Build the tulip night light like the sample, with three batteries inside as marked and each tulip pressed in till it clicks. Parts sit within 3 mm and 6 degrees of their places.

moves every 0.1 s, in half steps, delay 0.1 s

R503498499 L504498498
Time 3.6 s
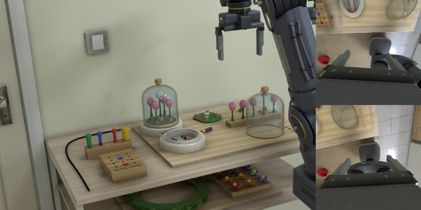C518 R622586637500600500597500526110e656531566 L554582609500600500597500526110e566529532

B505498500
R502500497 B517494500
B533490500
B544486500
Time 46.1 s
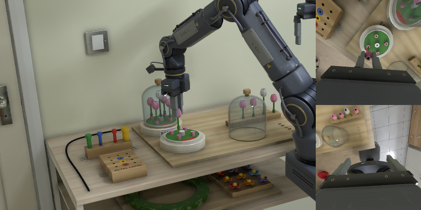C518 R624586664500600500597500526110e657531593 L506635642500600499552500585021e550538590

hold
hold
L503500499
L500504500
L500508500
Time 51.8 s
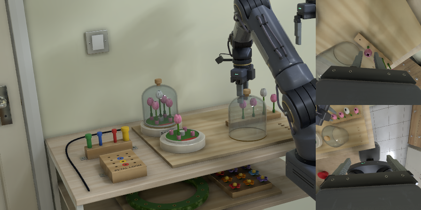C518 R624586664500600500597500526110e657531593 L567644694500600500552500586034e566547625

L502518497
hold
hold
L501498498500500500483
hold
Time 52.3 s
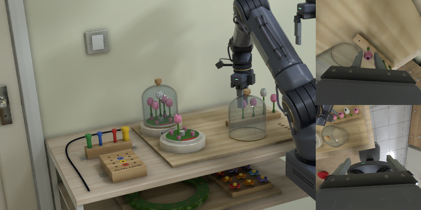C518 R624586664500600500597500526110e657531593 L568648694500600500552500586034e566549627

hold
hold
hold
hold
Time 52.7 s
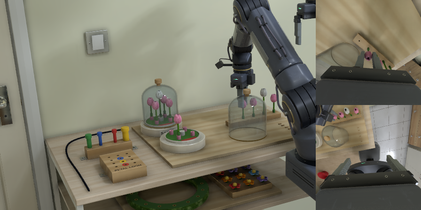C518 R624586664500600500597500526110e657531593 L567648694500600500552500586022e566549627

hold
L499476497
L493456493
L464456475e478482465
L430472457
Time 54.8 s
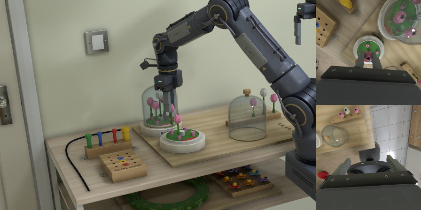C518 R624586664500600500597500526110e657531593 L500635654500600500552500586022e545544599

hold
L504498498500500500505
hold
L501498498500500500505
hold
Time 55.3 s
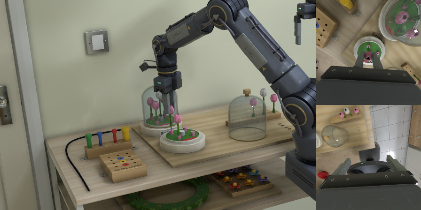C518 R624586664500600500597500526110e657531593 L499636654500600499552500586025e545544599

hold
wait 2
L503500499
L502504501500500500505
L502506501
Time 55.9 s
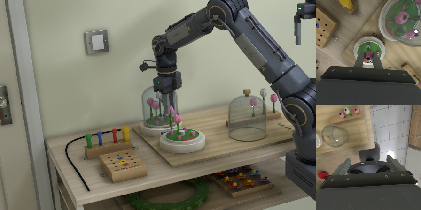C518 R624586664500600500597500526110e657531593 L499636654500600499552501586025e544545599

L501508498
L501510498
L501510498
L503510499
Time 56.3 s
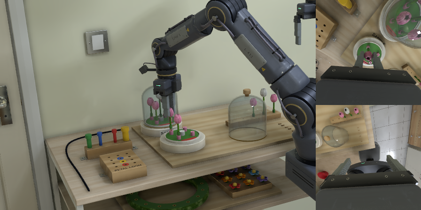C518 R624586664500600500597500526110e657531593 L499638655500600499552500586025e544545600

L504510498
L504510498
L501510498
L501512498
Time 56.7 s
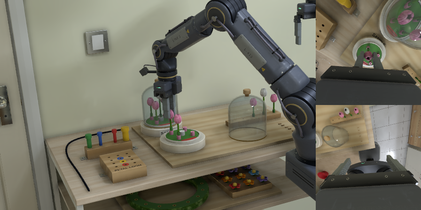C518 R624586664500600500597500526110e657531593 L499640655500600500552500586025e543546600

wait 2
L503504499
L503500499500500500510
L503498499500500500509
hold
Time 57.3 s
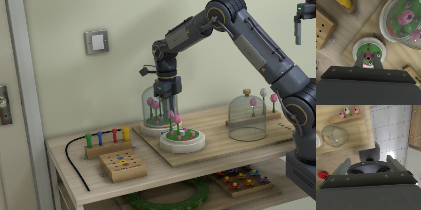C518 R624586664500600500597500526110e657531593 L499640655500600499552500586025e543546600

hold
hold
hold
L501494498
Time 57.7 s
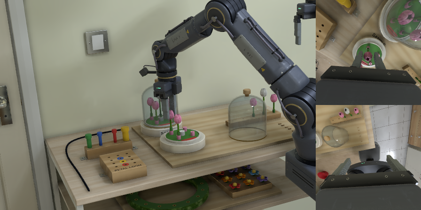C518 R624586664500600500597500526110e657531593 L499640655500600499552500586034e543546600

L501474498
L507452500500502500500
L530440513500508500500
L555442526500516500500
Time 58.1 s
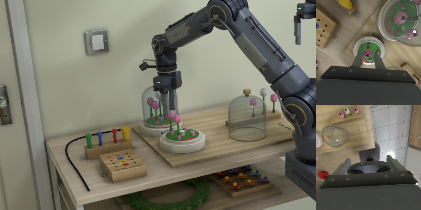C518 R624586664500600500597500526110e657531593 L500634655500600499553500585034e545545599

L578464539500520500500
L594484547500520500500
L599498551500520500500e515494513
L603498552500520500500
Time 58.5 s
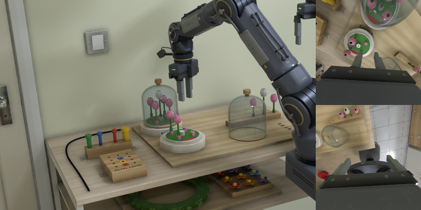C518 R624586664500600500597500526110e657531593 L516627664500600499564500577034e550541599

L603500552500520500500
L600500552500520500500
L600500552501520498500
L599498551501520498500
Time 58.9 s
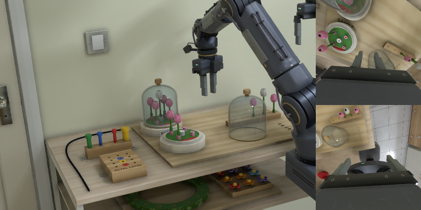C518 R624586664500600500597500526110e657531593 L537628675500600499575501567034e554540604

L600498549502520501500
L601498550502520501500
L602498553500520500500
L600498552500520500500
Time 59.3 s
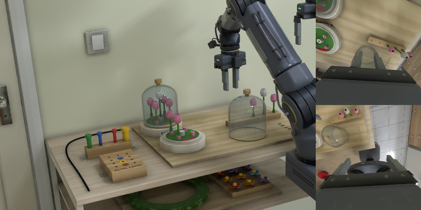C518 R624586664500600500597500526110e657531593 L558628686500600500584500555034e559541611

L599498551501520498500
L600500549501518498500
L592502546500518500500
L583504542500516500500
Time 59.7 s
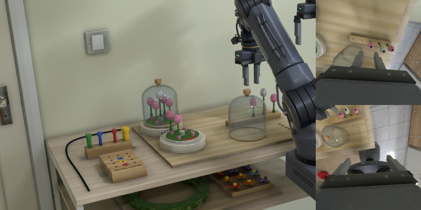C518 R624586664500600500597500526110e657531593 L579628697500600500590500543034e566545622

L554512527502510501500
L528522512
L509516501501502498500
L503506499
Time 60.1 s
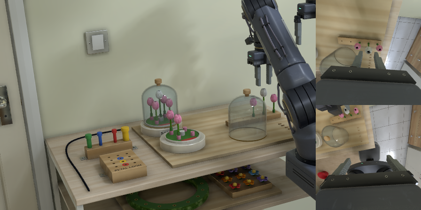C518 R624586664500600500597500526110e657531593 L589631702500600500593500537034e572548629

hold
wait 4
L499498497
hold
hold
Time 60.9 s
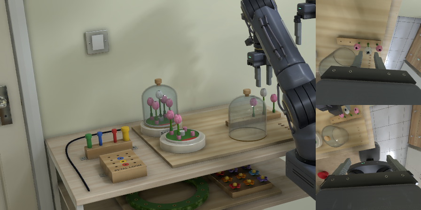C518 R624586664500600500597500526110e657531593 L588632702501600500593499536034e572549629

hold
L499518497
L499538497e492516512
L499542497e493518514
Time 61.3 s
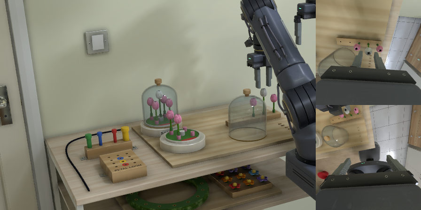C518 R624586664500600500597500526110e657531593 L588634702500600500593500536034e571549630

L500532500e496512512
L501516498e500506507
L502506497e499504504
hold
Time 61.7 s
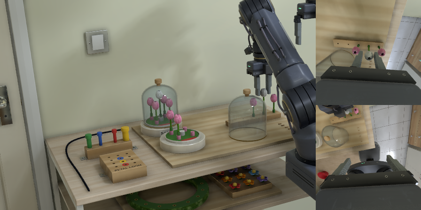C518 R624586664500600500597500526110e657531593 L588640702500600500593500536034e570551632

L501498498502500501483
hold
hold
hold
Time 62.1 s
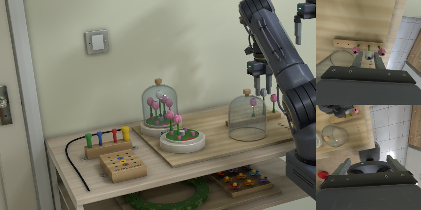C518 R624586664500600500597500526110e657531593 L588640702500600501593500536034e570551632

hold
hold
hold
hold
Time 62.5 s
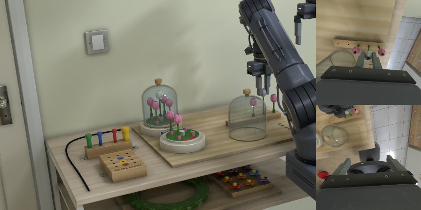C518 R624586664500600500597500526110e657531593 L588640702500600501593500536021e570551632

hold
L501476498
L501450498
L501420498
L495406497
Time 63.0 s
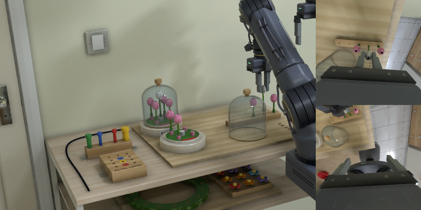C518 R624586664500600500597500526110e657531593 L588635702500600501593500536021e570550630

L475404490
L450418480
L424448472
L408478468
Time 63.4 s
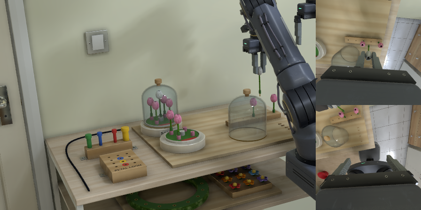C518 R624586664500600500597500526110e657531593 L583617701500600501593500536021e569545624

L402502462
L405510459
L408512454
L410514448
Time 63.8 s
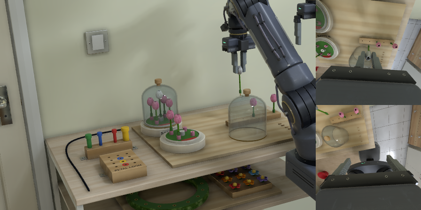C518 R624586664500600500597500526110e657531593 L562615693500600501593500536021e562542616

L414514441
L416512435
L422512434
L424512431
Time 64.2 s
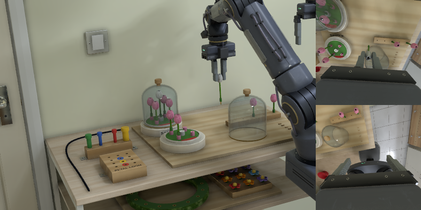C518 R624586664500600500597500526110e657531593 L543618681500600501593500536021e556540606

L422512429
L421512428
L424512431
L425512429500500500500
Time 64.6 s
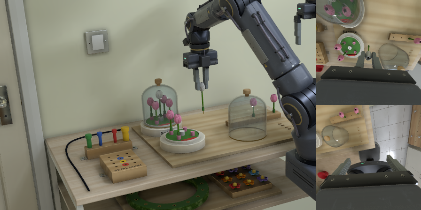C518 R624586664500600500597500526110e657531593 L526622667500600501593500536021e552538596

L431512435
L438512442
L458518462
L479520481e485508494
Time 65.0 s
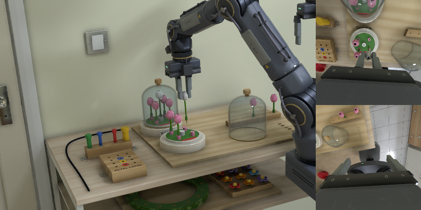C518 R624586664500600500597500526110e657531593 L511625653500600501593499536021e550538590

L496514492
hold
L503498499
L503498499500500500505
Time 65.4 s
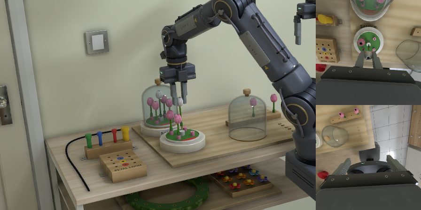C518 R624586664500600500597500526110e657531593 L508628651500600501593499536024e548539590

hold
L501498498500500500505
hold
hold
hold
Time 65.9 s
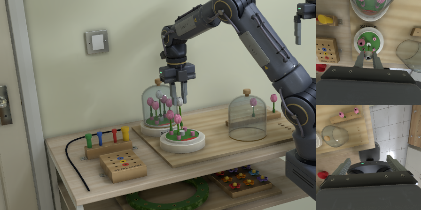C518 R624586664500600500597500526110e657531593 L508628651500600501593499536025e548539590

L504498498502500501505
hold
L503498499500500500500
hold
L503498499
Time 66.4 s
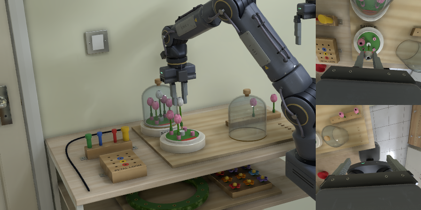C518 R624586664500600500597500526110e657531593 L508628651500600501593499536026e548539590

hold
hold
L504496498
hold
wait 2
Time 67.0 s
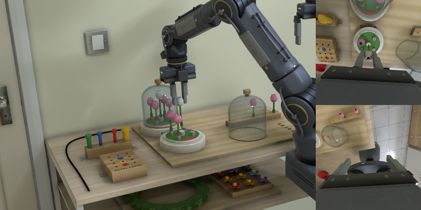C518 R624586664500600500597500526110e657531593 L508628651500600501593499536026e548539589

L501500498
L501504498
L501508498
L501510498
L501510498
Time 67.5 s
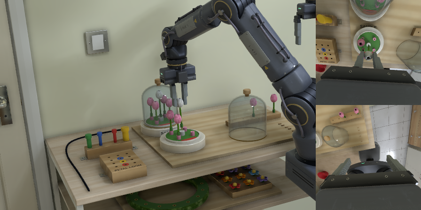C518 R624586664500600500597500526110e657531593 L508629651500600501593499536026e548539590

L502510497
L502510497
L501508498
L503508499
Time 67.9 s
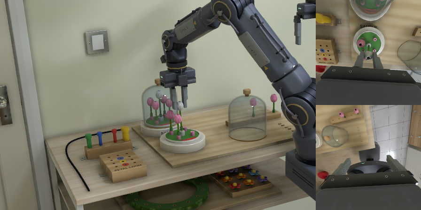C518 R624586664500600500597500526110e657531593 L508632651500600501593499536026e547540590

L503510499
L504508498
hold
hold
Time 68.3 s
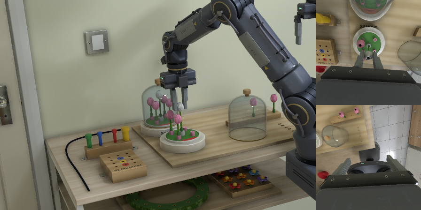C518 R624586664500600500597500526110e657531593 L508633651500600501593500536026e547540591

hold
L501502498
L501498498500500500510
L501498498500500500508
hold
L504496498
L504492498
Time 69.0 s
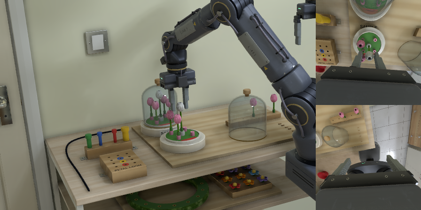C518 R624586664500600500597500526110e657531593 L508633651500600501593500536036e547540591

L504474498
L506456502
L526446515
L547450530
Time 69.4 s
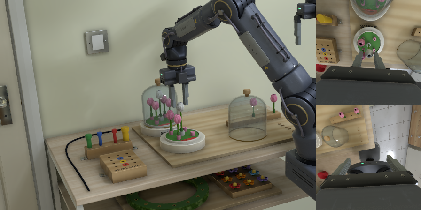C518 R624586664500600500597500526110e657531593 L508628651500600501593500536034e548539590

L570476543
L583502552
L591516558
L592518561
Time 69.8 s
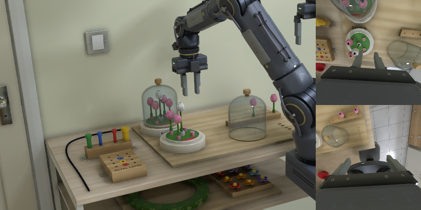C518 R624586664500600500597500526110e657531593 L521623659500600501593500536034e551538591

L588518559
L591518558
L590518557500498500500
L590518557
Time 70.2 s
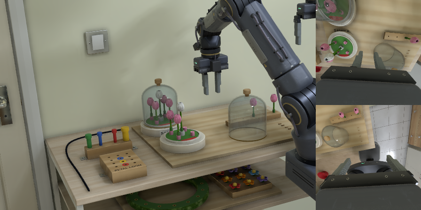C518 R624586664500600500597500526110e657531593 L540627672500600501593500536034e553539600

L590516560500500500500
L590516560
L590518557
L590518557500500500500
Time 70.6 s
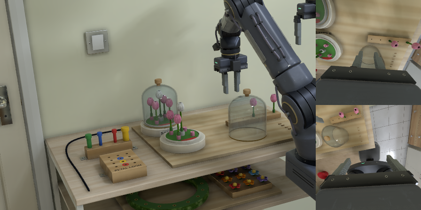C518 R624586664500600500597500526110e657531593 L558631685500600500593500537034e558542612

L580518553
L570520546
L548524528
L524524511
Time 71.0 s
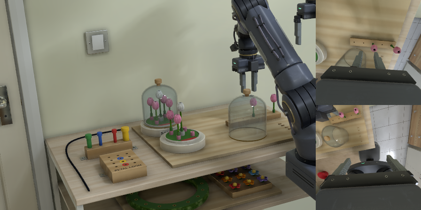C518 R624586664500600500597500526110e657531593 L575635696500600500593500537034e565547624

L506516502
hold
L501500498
hold
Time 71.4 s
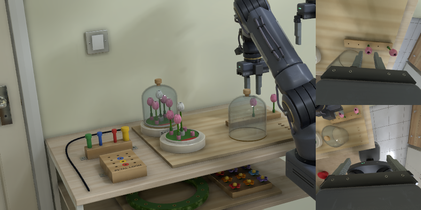C518 R624586664500600500597500526110e657531593 L578639698500600500593500537034e566549627

hold
hold
hold
L499498497
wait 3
L501518498
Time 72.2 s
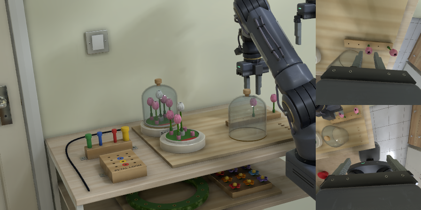C518 R624586664500600500597500526110e657531593 L578639698500600500593500537034e566549627

L501538498
L501542498
L502532501e494516513
L503518499e494512508
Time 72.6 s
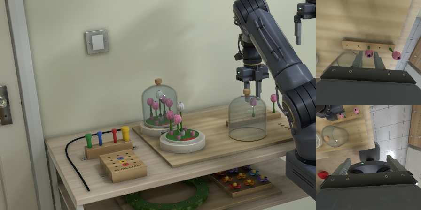C518 R624586664500600500597500526110e657531593 L578645698500600500593500537034e566551629

Le496506502
hold
L499498497500500500484
hold
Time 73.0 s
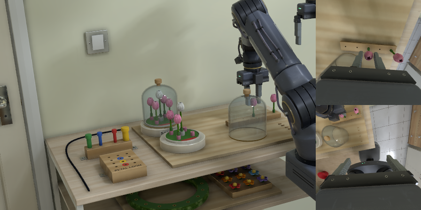C518 R624586664500600500597500526110e657531593 L578648698500600500593500537034e565552630

L501498498
hold
hold
hold
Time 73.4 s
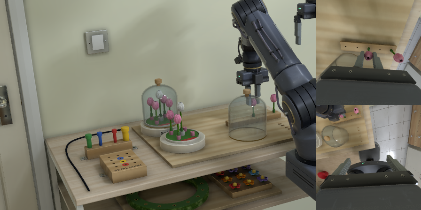C518 R624586664500600500597500526110e657531593 L578648698500600500593500537024e565552630

hold
hold
L499476497500498500500
L491456492
L461456476502496501500
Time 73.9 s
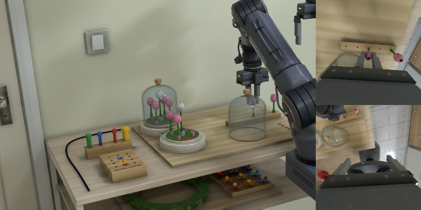C518 R624586664500600500597500526110e657531593 L577646698500600500593500537021e565552629

L430472457500494500500
L413482447500494500500
L408486444500494500500
L408486444500494500500
